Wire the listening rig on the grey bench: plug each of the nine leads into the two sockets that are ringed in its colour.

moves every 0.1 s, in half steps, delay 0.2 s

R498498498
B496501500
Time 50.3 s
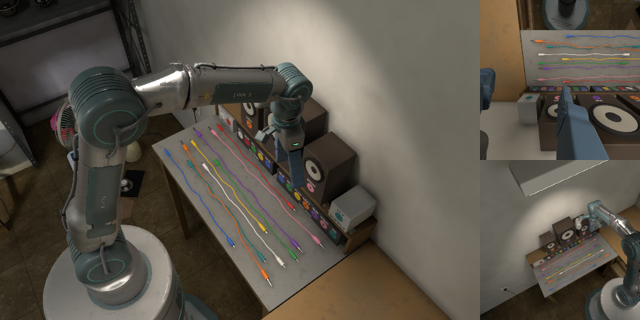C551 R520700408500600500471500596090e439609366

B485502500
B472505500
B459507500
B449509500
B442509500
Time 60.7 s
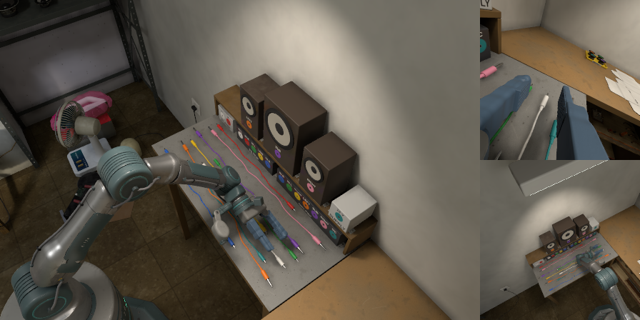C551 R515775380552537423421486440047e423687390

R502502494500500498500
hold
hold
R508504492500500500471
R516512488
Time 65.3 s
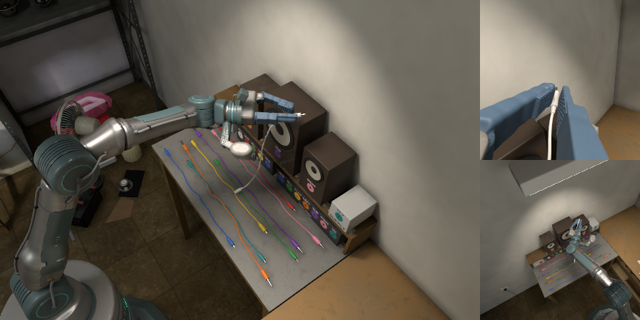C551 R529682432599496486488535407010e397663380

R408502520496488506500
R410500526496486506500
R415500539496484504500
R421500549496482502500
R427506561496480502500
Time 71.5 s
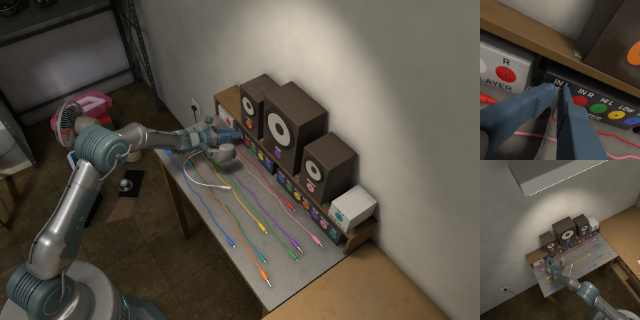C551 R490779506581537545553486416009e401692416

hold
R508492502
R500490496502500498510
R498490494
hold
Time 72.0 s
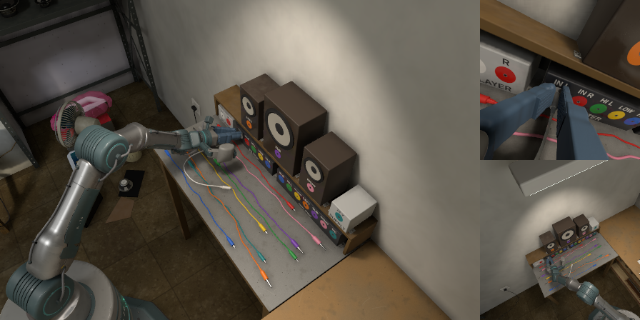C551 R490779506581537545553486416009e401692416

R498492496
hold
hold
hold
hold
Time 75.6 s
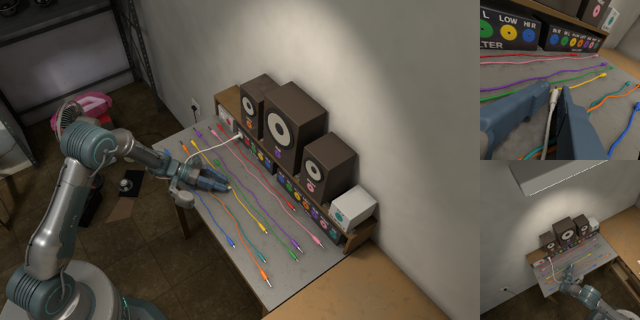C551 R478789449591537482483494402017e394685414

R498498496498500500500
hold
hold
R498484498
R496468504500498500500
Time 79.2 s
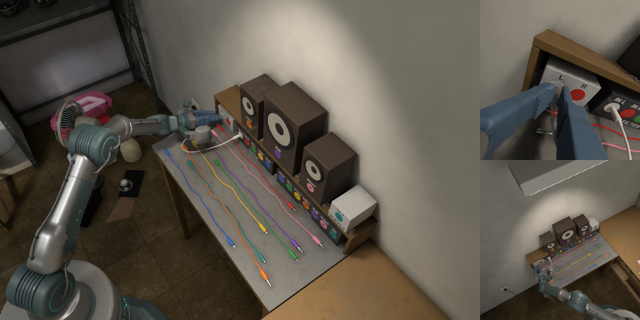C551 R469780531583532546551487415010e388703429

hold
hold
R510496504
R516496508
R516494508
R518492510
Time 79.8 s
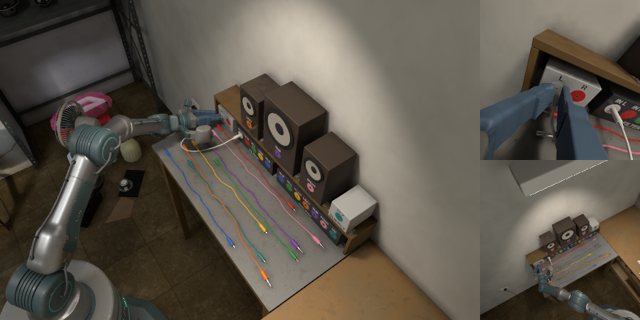C551 R470780531583532545551487415010e389703429

R520494510
R516494508
R514494506
hold
hold
R516494508
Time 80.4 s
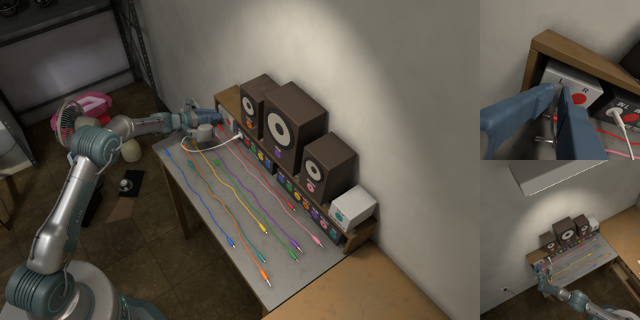C551 R471780532583533545552486415010e389705430

R518494508
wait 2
R510492502
R502492496502500496510
R500490496502502496509
hold
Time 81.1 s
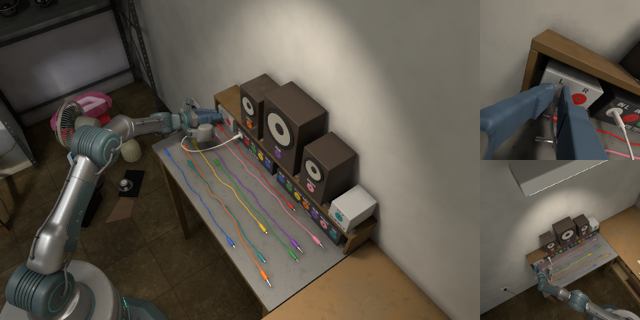C551 R471779532583533545552486416010e389705429

hold
R498496496
hold
hold
hold
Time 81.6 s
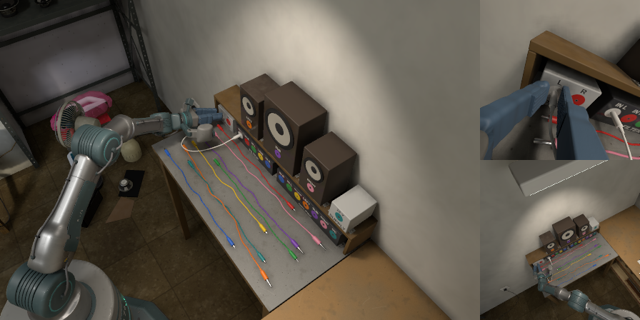C551 R471779532584531545551486415019e389704429

R492484488
R490470474
R501458444502502502500
R519458414502506502500
R542464391502512502500
R556478381502516504481
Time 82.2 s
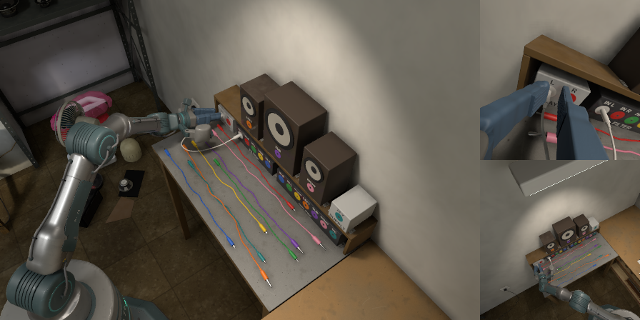C551 R471774526584531545550487415019e388697425

R566490377504518506500
R570500377504518504500
R572506377504518504500
R572512379502518504500
R572514381502518504500
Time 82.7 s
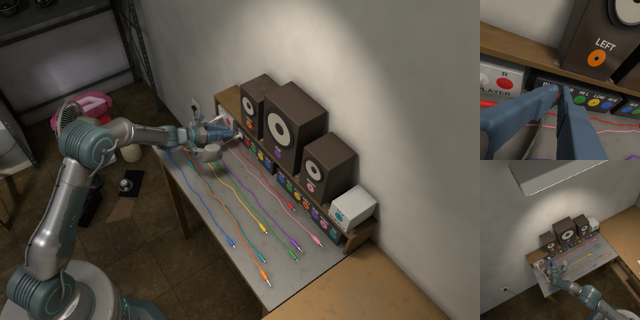C551 R486769495588533535539491408000e395683412

R574518383504516504500
R576518385504516502500
R578520387504518502500
R580524389504518504500
R580526393504518504500
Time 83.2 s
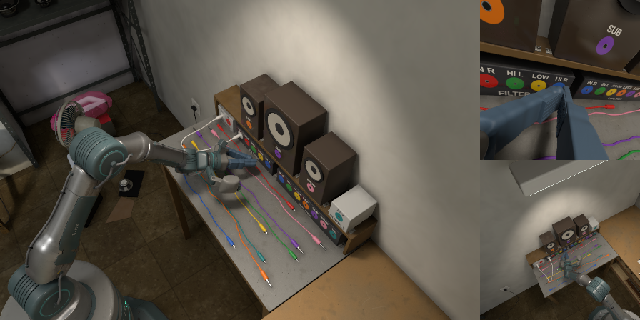C551 R504774467590536524527495404000e406680401

R580526411504516502500
R573528433504514500500
R553526465502508500500
R530524491
R514522502
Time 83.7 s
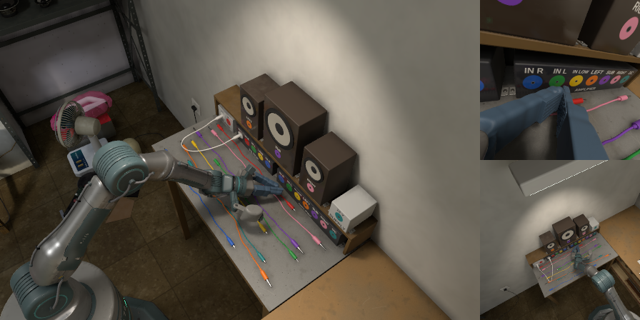C551 R528782439592537510511500401000e419686393

R506520502
R500510500
R496504498500500504500
R492504492498500516500
R488506488497500530500
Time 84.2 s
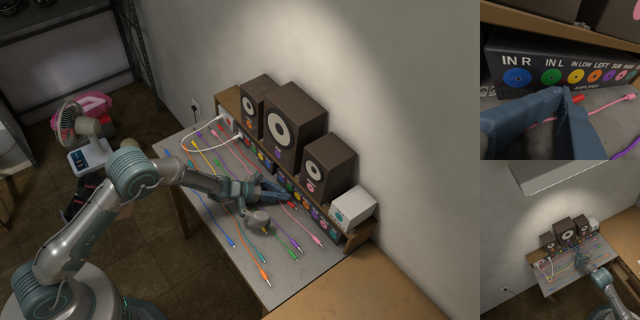C551 R533788438592537509510500400000e424691395

R482506484497502538500
R478506482497500540500
R468504481497498530500
R464500477500500516500
R468488479500500508500
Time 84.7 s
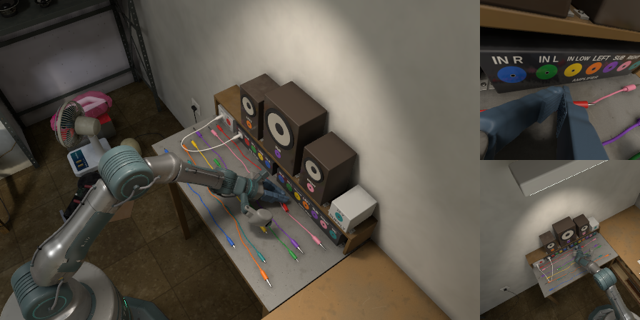C551 R531789435581558508509500400000e421685390

R478474486
R490464492
R496464498
R500478498
R500490498
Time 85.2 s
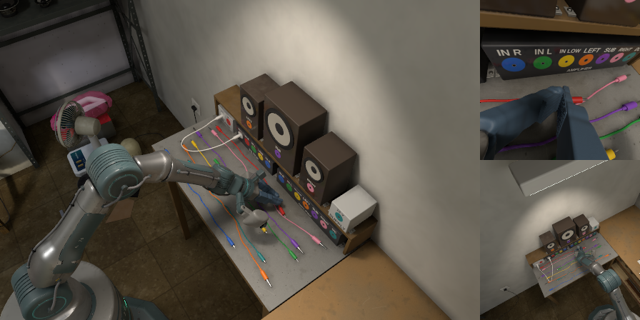C551 R525784432576564508510500401000e417679386

hold
hold
hold
hold
R492490496500504498500
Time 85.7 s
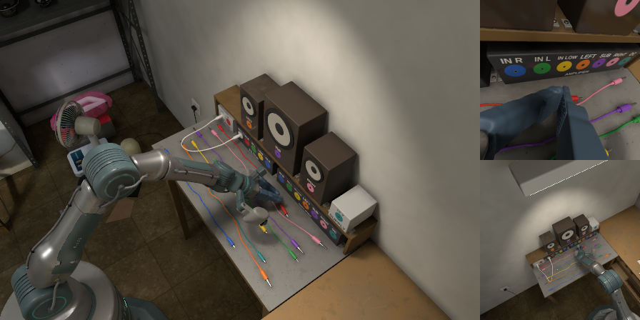C551 R525782432576564508510500401000e416677385

R488484492500510496540
R488480490498524492540
R490482490496538488540
R490484494494548486533
R492486492492554484500
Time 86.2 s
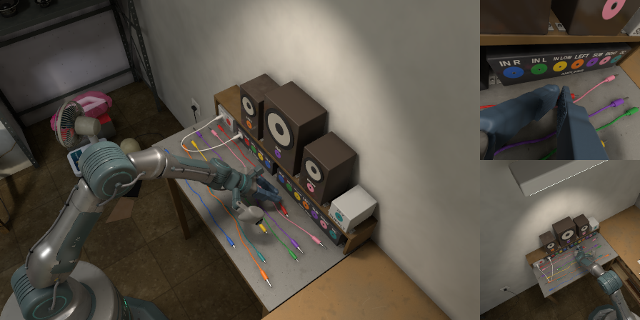C551 R523779430578562501501500400014e414677387

R492488490490556484500
R490488490490556486500
R490490490488556486500
R492494488486554488500
R494500486486550490500
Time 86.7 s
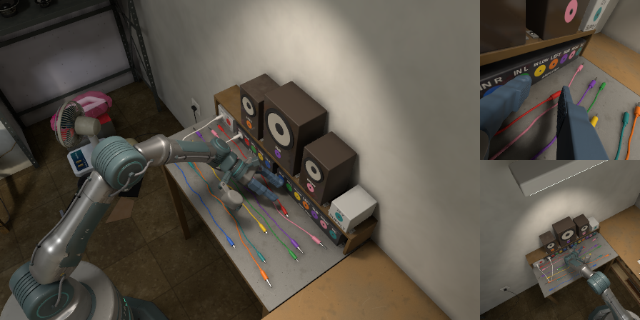C551 R521776429576550458453496412047e416689401

R498506484488544492500
R502512482490528494500
R506516482494512496500
R504506486
hold
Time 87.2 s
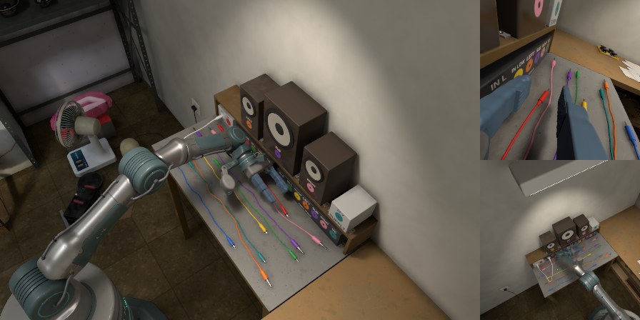C551 R520778426554539425421493439047e424713412

R500496498
R500498500500500500500
hold
hold
R510500492500494502480
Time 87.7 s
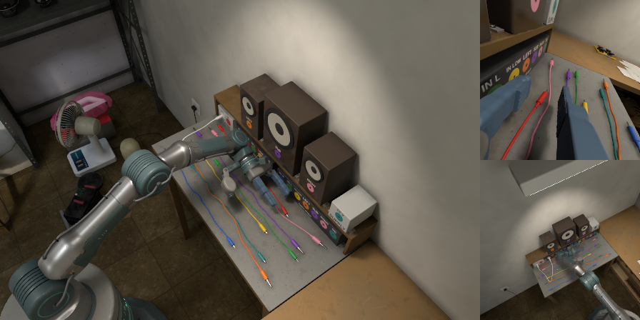C551 R521779424553537424420493440047e425715412

R524508488498488504500
R530520489494480506500
R530532491494474506500
R518532492496482506500
R506528494498492502511
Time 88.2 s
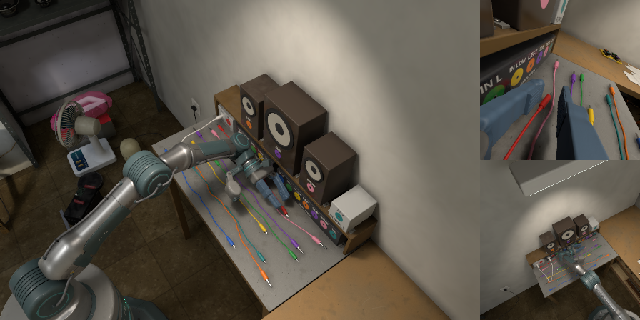C551 R525782423558537428426489434027e426715411

R498516498500498500500
R498504498
hold
R500502500500500500515
R496502496
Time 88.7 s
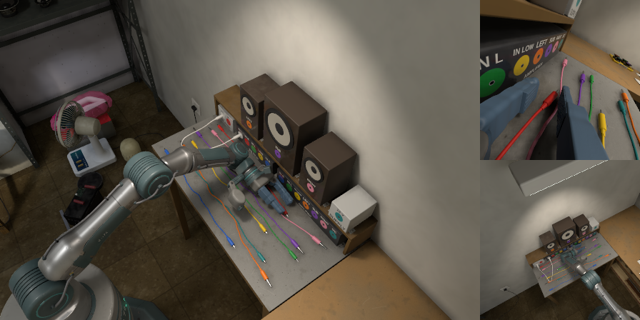C551 R528787422564537432432486428036e427715410

R494504494500498502511
R492506490
R490506490500500502500
R490506490
R490504492
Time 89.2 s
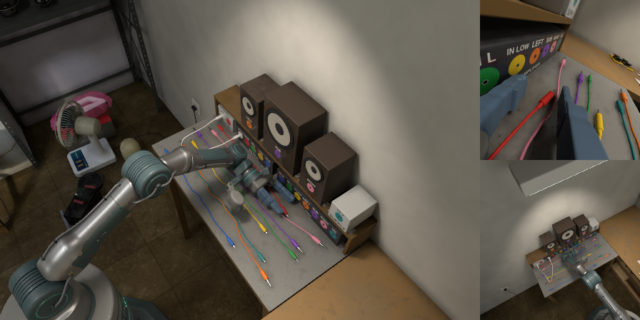C551 R527787420564537433432487428053e426713409

R492496494
R490484498
R488466506
R488452516500500502492
R488458518
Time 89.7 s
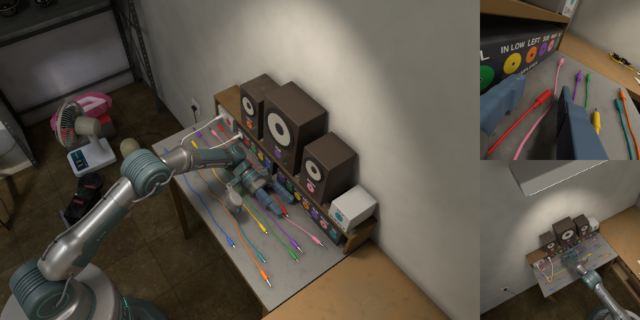C551 R525786420564537432432487428055e425710409

R490474516
R494488508
hold
hold
hold
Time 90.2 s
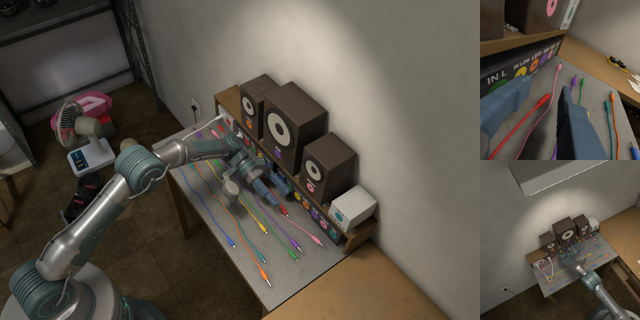C551 R523778424563537432432486428047e423707409

hold
R496490502502504496500
R492484508506508492500
R490486510512514488500
R492492506514516486500
R502506496508512490500
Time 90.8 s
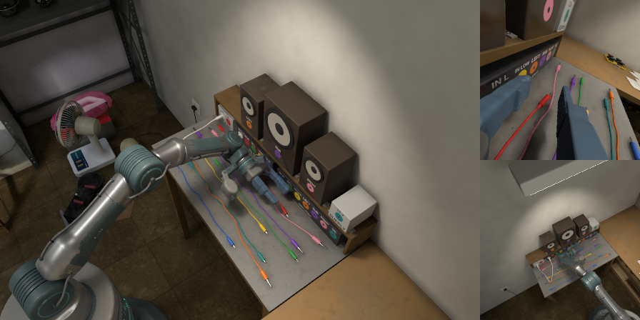C551 R522777425562537431428491431047e422707410

R508516486504506494500
R506514488
R500502494
hold
hold
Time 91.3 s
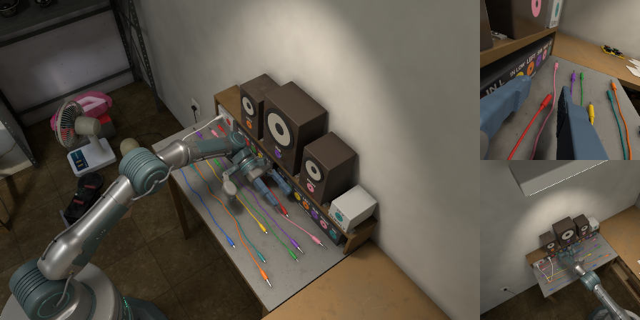C551 R523779424559537429423500436047e424711411

R510502492496496504480
R520508486492490510500
R522520482488486514500
R518526484488484514500
R510530490492488510500
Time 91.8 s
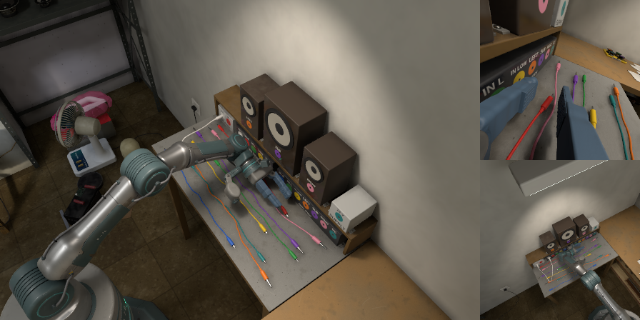C551 R525780423560537429425495434037e425712410

R504526496
R502522500
R504516500
R502510498
R500508498500500500475
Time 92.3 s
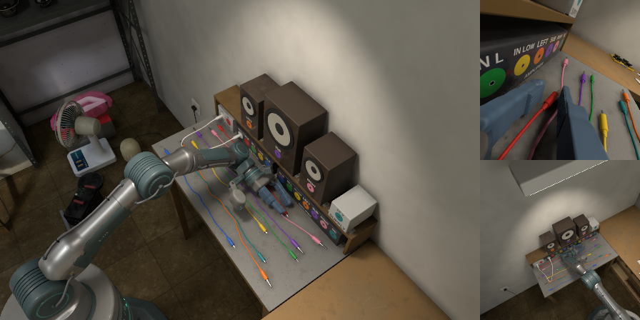C551 R528788422563537432432486428026e427715410

hold
hold
R498506496
hold
hold
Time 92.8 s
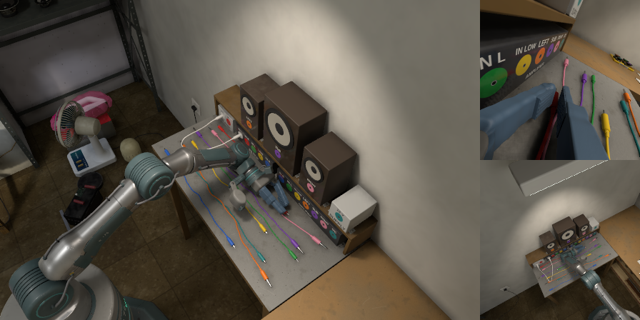C551 R528788422564536432431487429009e427716410

hold
hold
R496490496
R494470494
R490432492
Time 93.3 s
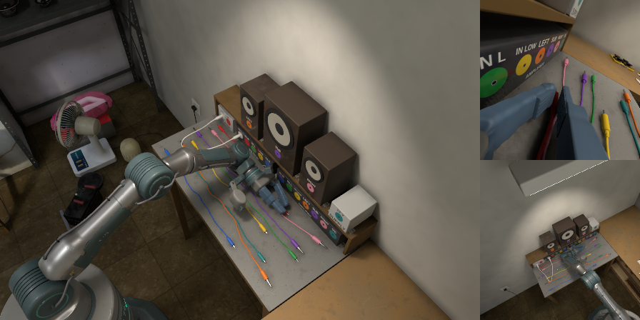C551 R528788422564536432431486428009e427716410

R488396494500498500500
R488376498500492500500
R492368502500484500500
R496364508500476500500
R498362512500472500500
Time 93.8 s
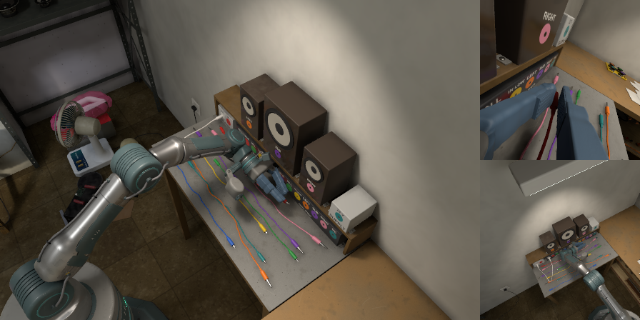C551 R526765422567537435435486425009e422701406

R500364518500468498500
R502366522500464498500
R502366524500462498500
R502364526500464498500
R502368528500468498500
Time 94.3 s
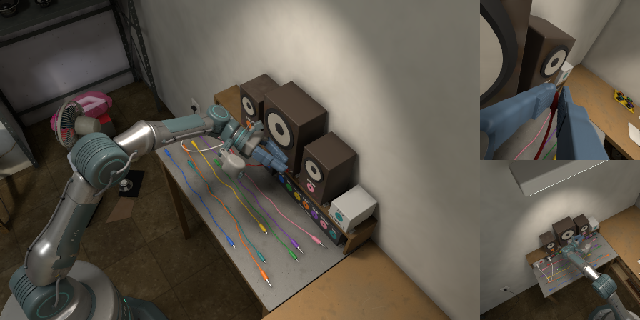C551 R526729427583536458460486410009e408677393

R503372530502472498500
R500382526502478500500
R490398518500484500500
R466430507500490498500
R440460501
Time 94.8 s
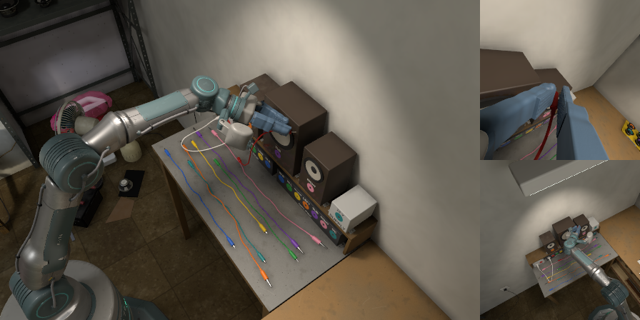C551 R527695434591536480484486402009e399665383

R418480505
R410492514
R410498528
R415500543
R425498557
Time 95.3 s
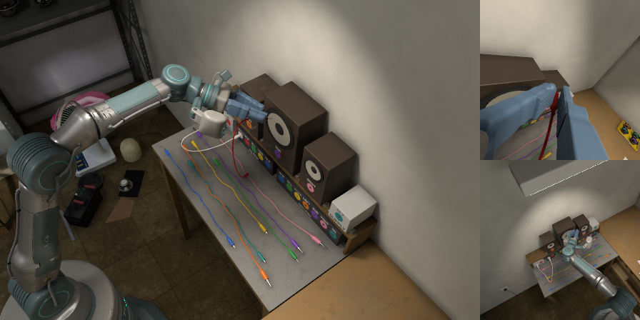C551 R508687438592535483487486402009e387658377

R433500565
R441506571
R443516569500498500500
R445544553500494500500
R445572533500488500500
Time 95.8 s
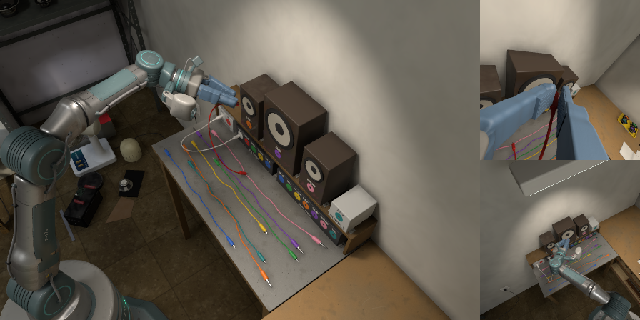C551 R489689456592535483487486402009e381659383

R448596527500482500500
R447610529500476500500
R449616539500472500500
R451614547502470500500
R453610555502468500500
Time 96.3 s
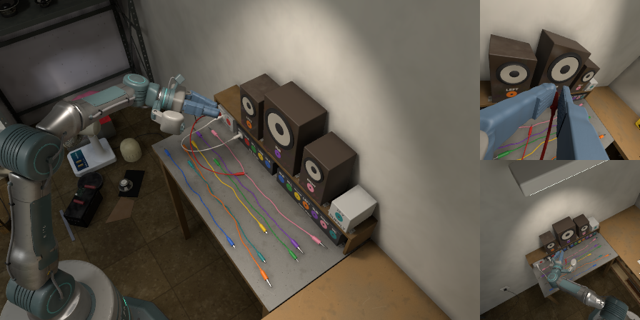C551 R475713466594534497503486401009e377659386

R455608561500466500500
R457606567500468502500
R461604573500470502500
R469600581500472500500
R481598586500474500500
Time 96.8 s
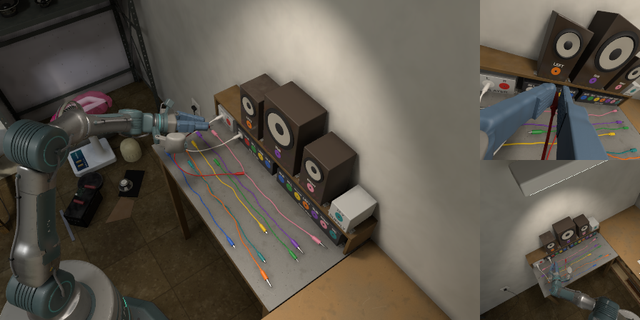C551 R463743484591534525531486406009e376663395

R496594590502480500500
R512588590502484500500
R531574585
R545558573
R541536551
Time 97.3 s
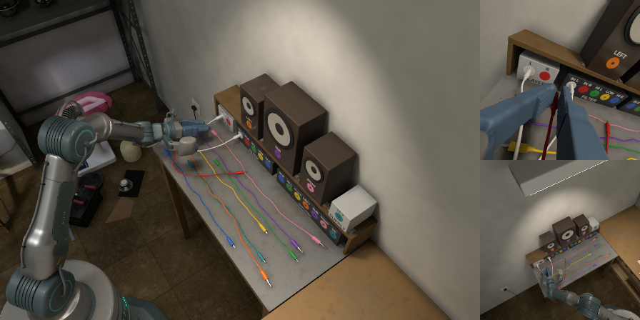C551 R461770508585534541548486413009e382680414

R530518529
R516502510
hold
hold
hold
